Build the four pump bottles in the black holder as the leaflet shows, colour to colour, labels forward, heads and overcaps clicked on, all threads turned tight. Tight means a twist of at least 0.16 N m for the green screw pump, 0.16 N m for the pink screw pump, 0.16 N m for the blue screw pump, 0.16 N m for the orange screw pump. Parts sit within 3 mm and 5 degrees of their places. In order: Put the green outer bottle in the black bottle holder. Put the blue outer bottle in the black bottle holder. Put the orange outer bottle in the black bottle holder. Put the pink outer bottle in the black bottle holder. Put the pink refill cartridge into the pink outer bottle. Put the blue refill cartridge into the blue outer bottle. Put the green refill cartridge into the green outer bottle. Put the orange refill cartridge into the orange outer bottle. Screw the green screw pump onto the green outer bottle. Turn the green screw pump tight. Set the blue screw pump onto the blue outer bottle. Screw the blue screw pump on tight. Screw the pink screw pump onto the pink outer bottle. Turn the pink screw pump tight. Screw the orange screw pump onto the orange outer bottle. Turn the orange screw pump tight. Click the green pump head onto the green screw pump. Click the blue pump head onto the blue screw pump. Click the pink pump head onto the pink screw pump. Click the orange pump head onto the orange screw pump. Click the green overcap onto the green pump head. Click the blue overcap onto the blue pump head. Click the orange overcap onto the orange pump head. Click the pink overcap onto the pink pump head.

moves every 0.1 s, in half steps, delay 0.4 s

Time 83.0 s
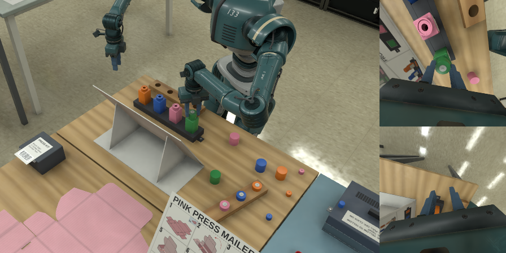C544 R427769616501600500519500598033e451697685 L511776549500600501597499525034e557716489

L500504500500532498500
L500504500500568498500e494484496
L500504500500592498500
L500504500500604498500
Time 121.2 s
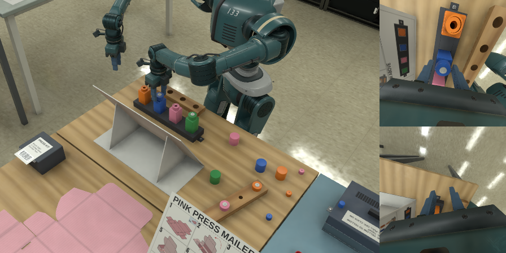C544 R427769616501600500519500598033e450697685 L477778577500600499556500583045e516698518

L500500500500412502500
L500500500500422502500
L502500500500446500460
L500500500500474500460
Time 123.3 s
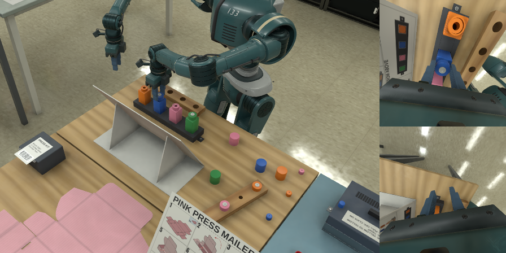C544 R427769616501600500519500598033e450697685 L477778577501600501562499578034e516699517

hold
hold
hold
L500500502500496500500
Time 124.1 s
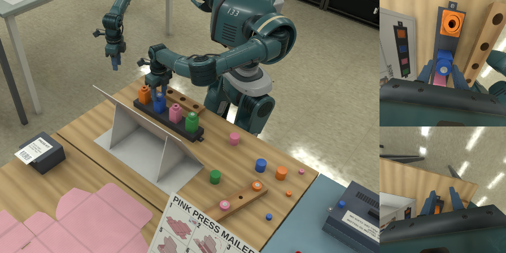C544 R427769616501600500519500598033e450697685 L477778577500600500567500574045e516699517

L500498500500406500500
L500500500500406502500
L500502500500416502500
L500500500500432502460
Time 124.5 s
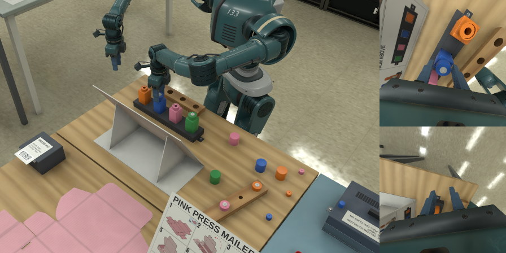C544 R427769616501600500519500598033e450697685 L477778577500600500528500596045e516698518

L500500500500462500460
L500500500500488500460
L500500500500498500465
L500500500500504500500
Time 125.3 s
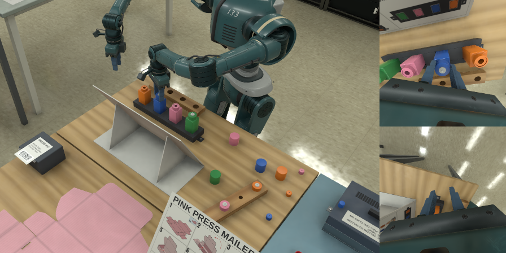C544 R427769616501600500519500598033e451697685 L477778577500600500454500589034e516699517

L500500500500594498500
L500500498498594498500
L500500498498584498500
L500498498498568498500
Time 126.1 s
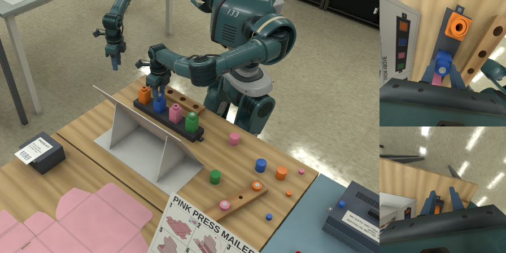C544 R427769616501600499519500598033e451697685 L477778577501600501558499581034e516699517

hold
hold
hold
L500500500500496500500
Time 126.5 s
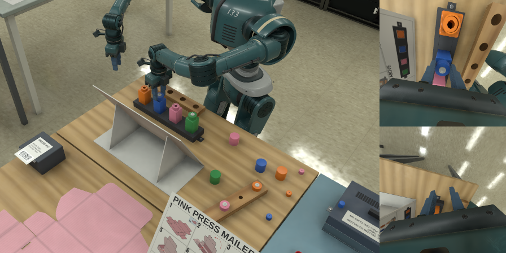C544 R427769616501600500519500598033e451697685 L477778577501600500567500574038e516699517

L500500500500472500500
L500500500500444502500e498494502
L500500500500424502500
L500500500500412502500
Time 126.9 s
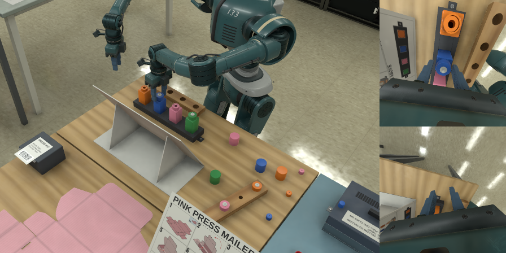C544 R427769616501600500519500598033e451697685 L477778577501600500567500575045e516699518

L500500500500406500500
L500500500502406500500
L500500500500418502500
L500500500500432502460
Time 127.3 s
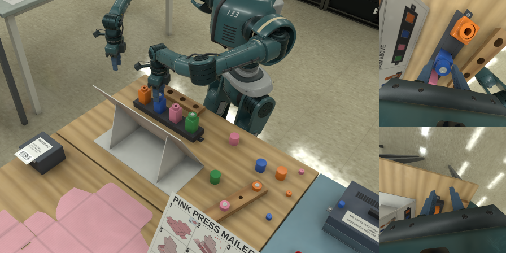C544 R427769616501600500519500598033e451698685 L477778577500600500528500596045e516698518

L500500500500460500460
L500500500500486500460
hold
L500500500500506500500
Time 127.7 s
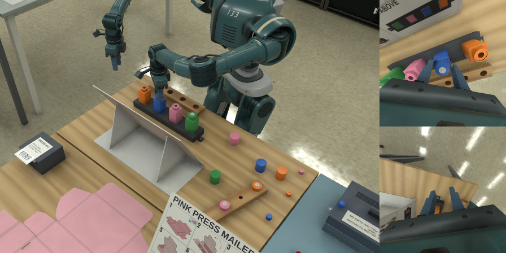C544 R427769616501600500519500598033e451697685 L477778577500600500459500591041e516699517

L500500500500528500500
L500500500500556500500
L500500500500578498500
L500500500500590498500
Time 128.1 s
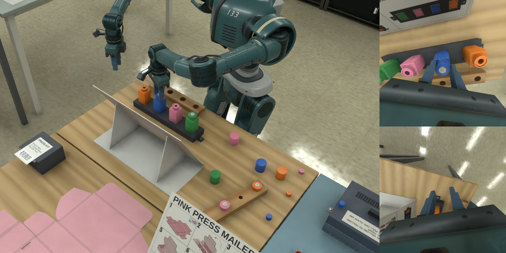C544 R427769616501600500519500598033e451697685 L477778577500600500455500589034e516699517

L500500500500594498500
L500500498498592498500
L500500498498584500500e498490502
L500500498498568500500
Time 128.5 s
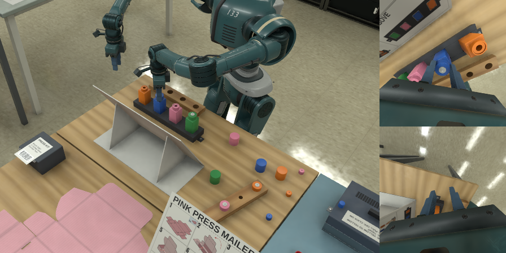C544 R427769616501600500519500598033e451698685 L477778577500600501498499600034e516699517

L500500498498540500500
hold
hold
hold
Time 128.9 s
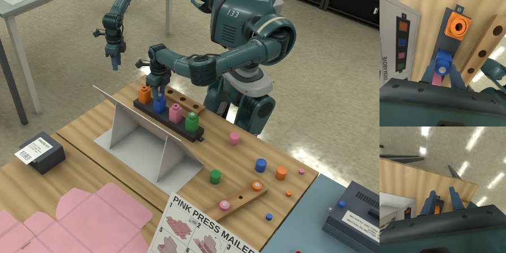C544 R427769616501600500519500598033e451698685 L477778577500600501559499581034e516698517

L498500496498500500511
hold
hold
hold
L502500502500482500500
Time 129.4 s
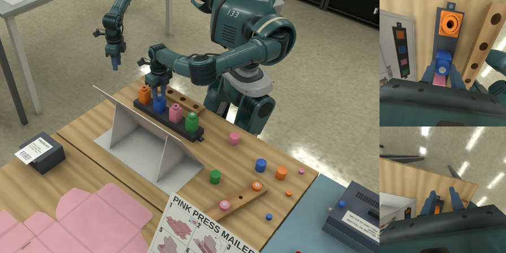C544 R427769616501600499519500598033e451698685 L477778577501600501568499573034e516698518

L502500502500452502500
L500500500500426502500
L500498500500406502500
L500498500500396500500
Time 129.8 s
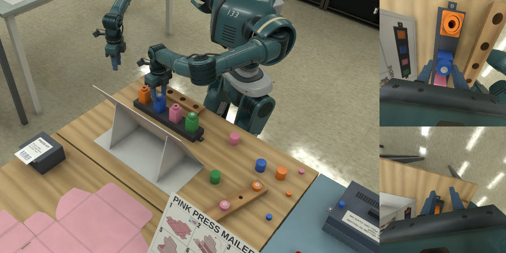C544 R427769616501600500519500598033e451698685 L477778577501600500568500573045e516698518

L502500502500396500500
L502500502500394502500
L500500500500394502500
L500500500500394502500e500498500
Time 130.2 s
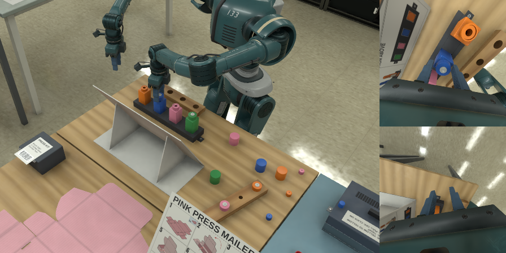C544 R427769616501600500519500598033e451698685 L477778577500600500523500597045e516699517

L500500500500394502500
L500500502500394502500
L502500500500394502500
L502498500500394502500
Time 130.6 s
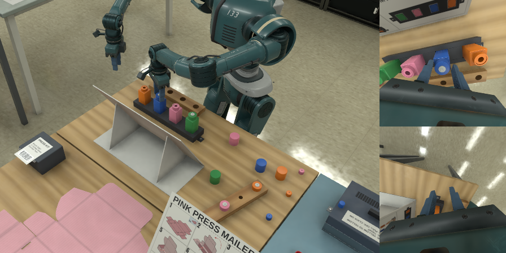C544 R427769616501600500519500598033e451697685 L477778577501600500439500579045e516699517

L500500500500394502500
L500500500500394502500
L500500500500394502500e500502500
L502500500500394502500
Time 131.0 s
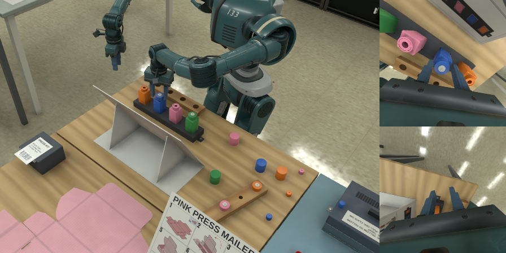C544 R427769616501600500519500598033e451697685 L477778577500600500402500522045e516700517

L500500500500394502500
L500500500502400502500
L500500500502414500500
L500500500500440500500
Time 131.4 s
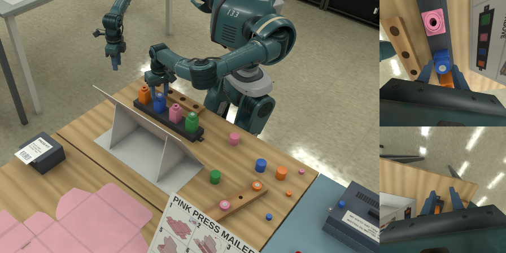C544 R427769616501600500519500598033e451698685 L477778577500600500422500437045e517701517

L500500500498472500500
hold
L500500500500500500500
hold
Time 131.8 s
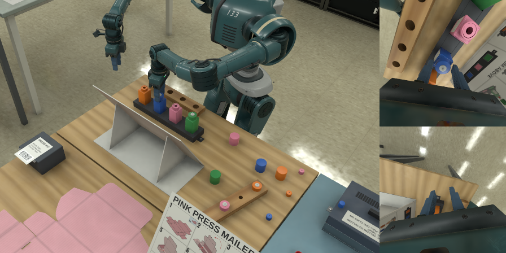C544 R427769616501600500519500598033e451698685 L478778577500600501475501403045e517703516

L500500500500500500460
L500500500500500500460
L500500500500500500460
L500500500500500500464
hold
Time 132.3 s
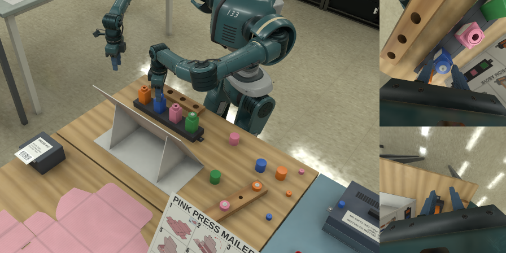C544 R427769616501600500519500598033e451698685 L477778577500600500487500401045e517703516

hold
L500500500500518500500
L500500500500548500500
L500500500500574500500e498490502
L500500500500592498500
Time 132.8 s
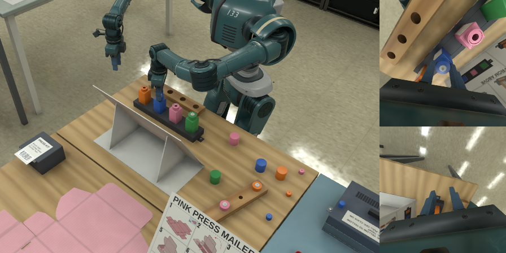C544 R427769616501600500519500598033e451698685 L478778577500600500487500401034e517703516

L500500500500602498500
L500500500500606498500
L500500500500606498500
L500500500500608498500
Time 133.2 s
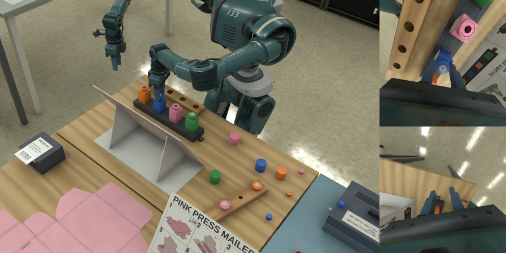C544 R427769616501600500519500598033e451697685 L478778577499600500449500414034e517701517

L502500500500606498500
L502500500500606498500
L500500500500606498500
L500500500498606498500
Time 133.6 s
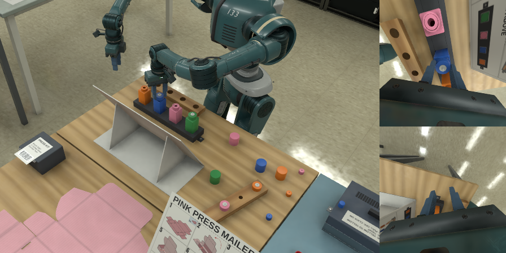C544 R427769616501600500519500598033e451697685 L477778577500600501406500467034e517701517

L500500498498606498500e496486504
L500500498500608498500
L500500498500606498500
L500500500498606498500
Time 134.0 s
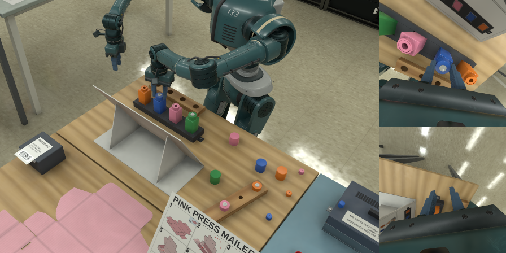C544 R427769616501600500519500598033e451697685 L478778577500600501410500545034e516700517

L500500500498606498500
L500500498498606500500
L500500498498598500500
L500500498498586500500
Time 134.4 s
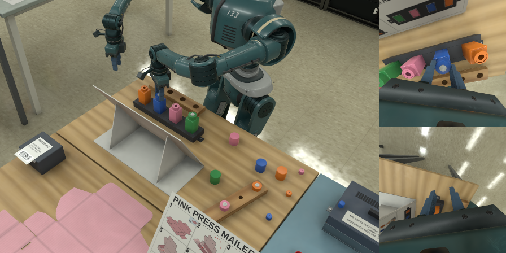C544 R427769616501600499519500598033e451698685 L477778577500600501479499598034e516699517

L500500498498562500500
L500500498498528500500
hold
hold
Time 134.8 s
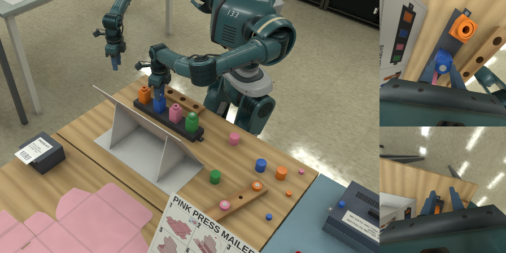C544 R427769616501600499519500598033e451698685 L478778577500600501552499586034e516698517

L498500500500500500511
hold
L500500500
hold
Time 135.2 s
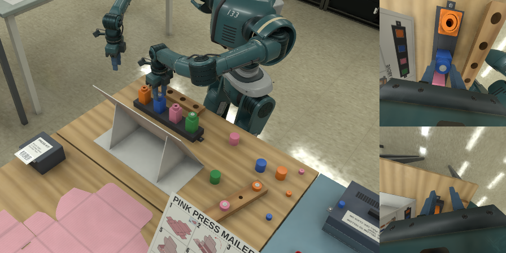C544 R427769616501600500519500598033e451698685 L478778577501600500568499574034e516698517

L500500500498494500500
L500500500498470500500
L500500500500440502500
L500500500500416502500e500496500
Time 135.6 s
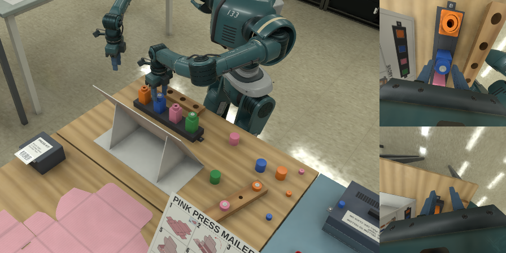C544 R427769616501600500519500598033e451698685 L478778577501600500568499574045e516698517

L500500500500402502500
L500500502500396502500
L502502500502396502500
L500500500500394502500
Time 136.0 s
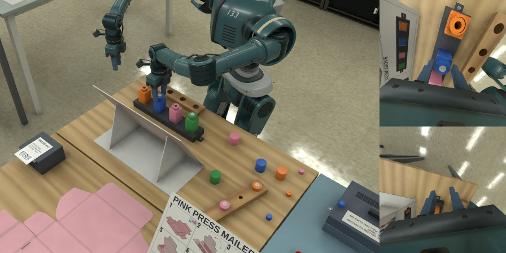C544 R427769616501600500519500598033e451697685 L478778577500600500542500591045e516698518

L500500500500394500500
L500500502500396500500
L500500500500396502500
L500500500500396502500e500498500
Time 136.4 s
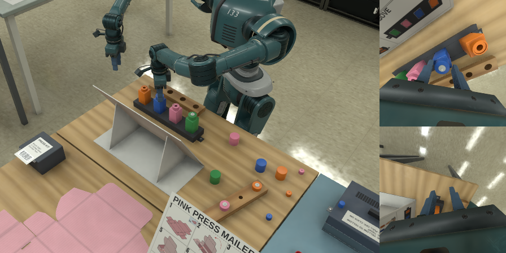C544 R427769616501600500519500598033e451697685 L478778577500600500466500594045e516699517

L500500500500394502500
L500500500500396502500
L500500500500396502500
L500500500500396502500
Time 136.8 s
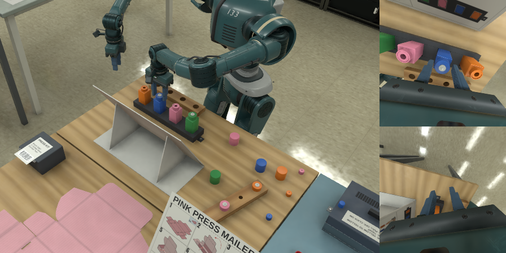C544 R427769616501600500519500598033e451697685 L478778577500600500409500542045e516700517

L500500500500398502500
L500500500500410502500
L500500500500424500460
L500500500500456500460
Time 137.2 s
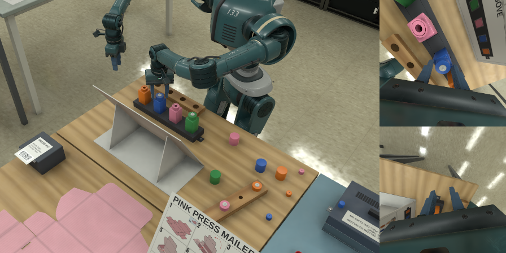C544 R427769616501600500519500598033e451697685 L478778577500600500406500465045e516701517

L500500500500484500460
hold
L500500500500506500500
L500500500500532500500
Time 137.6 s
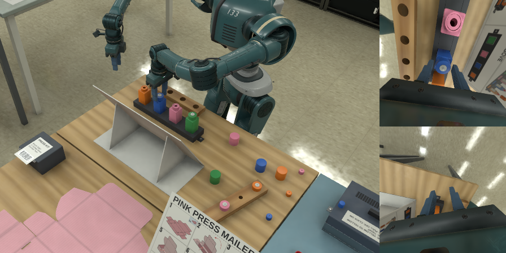C544 R427769616501600500519500598033e451697685 L478778577500600500441500420041e517702517

L500500500500562500500
L500500500500584498500e496488504
L500500500500598498500
L500500500500604498500
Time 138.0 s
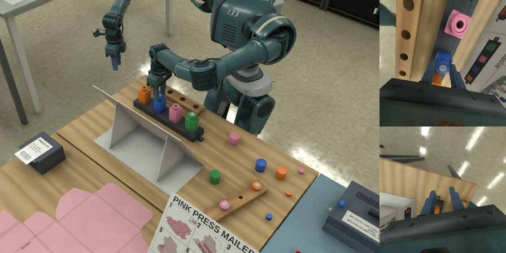C544 R427769616501600500519500598033e451697685 L478778577500600500443500418034e517702516

L500500500500604498500
L500500500500606498500
L500500500500606498500
L500500500500606498500
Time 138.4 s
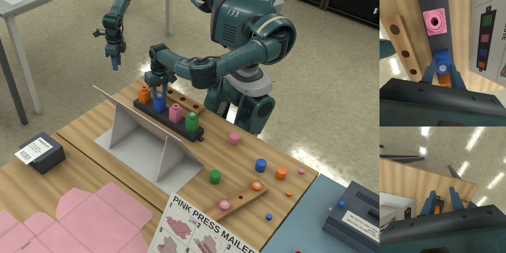C544 R427769616501600500519500598033e451697685 L478778577500600500405500470034e516700517

L500500500500608500500
L500500500500606500500
L500500500500608498500
L500500500500608498500
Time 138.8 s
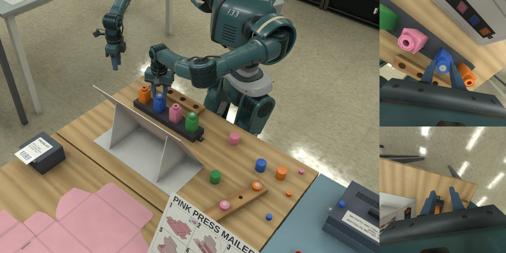C544 R427769616501600500519500598033e451697685 L478778577500600500407500536034e516700517

L500500500500606498500
L498500500500606498500
L500500500500604498500e496488504
L500500500500594500500
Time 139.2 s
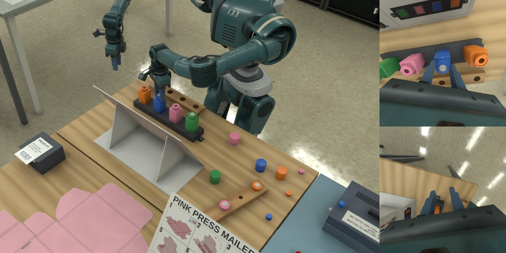C544 R427769616501600500519500598033e451697685 L478778577500600500470500595035e516699517

L500500500498578500500
L500500500500548500500
hold
hold
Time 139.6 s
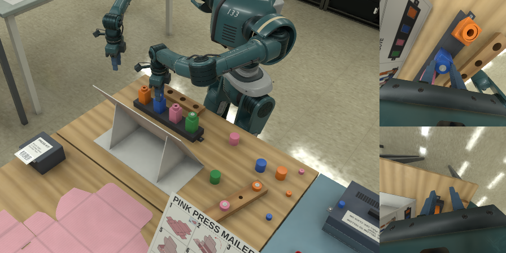C544 R427769616501600500519500598033e451698685 L478778577500600500544500590035e516698518

hold
L500500500500502500511
hold
hold
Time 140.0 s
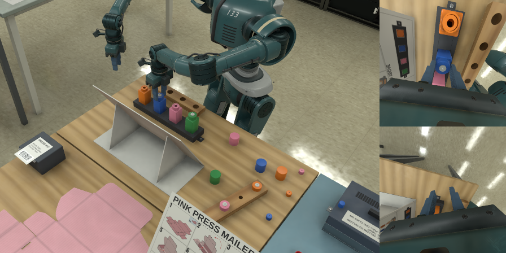C544 R427769616501600499519500598033e451698685 L478778577500600500567500574034e516698518

hold
L500486500500498500505
L500458500
L509438486500490500500
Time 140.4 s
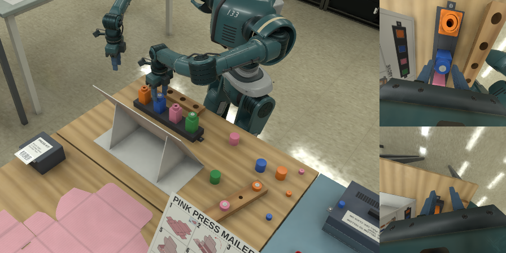C544 R427769616501600500519500598033e451698685 L478778577500600500568500573045e516698518

L524436461500476500500
L539446434500462500500
L552466413500454498500
L559484403500448498500
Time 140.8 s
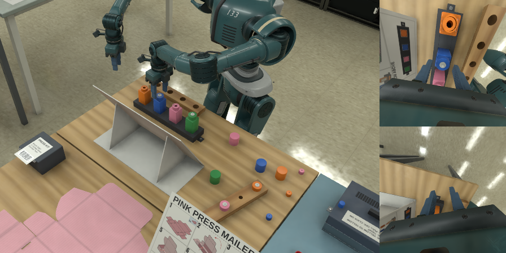C544 R427769616501600499519500598033e451698685 L478770576500600500565500576050e517693515

L563494401500442500500
L563500401500436500500e601492435
L563506401500432500500e605496445
L561510401498428500500e608506453
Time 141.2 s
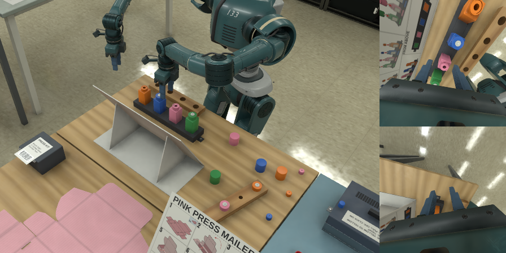C544 R427769616501600499519500598033e451698685 L489762559500600500537500593050e532688501

L561514401500426498500e610510462
L561516399500424498500
L561516401500422500500
L559518399498420500500
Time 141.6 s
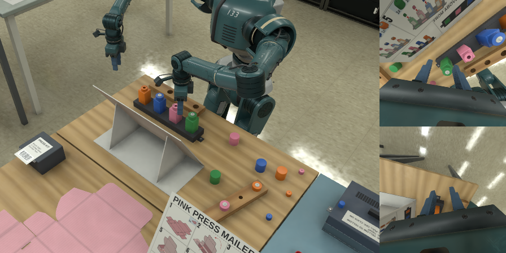C544 R427769616501600499519500598033e451697685 L502763537500600500486500599050e556688488

L557520399498422500500
L555522399500422500500
L553524399500424500500
L551524397500426498500
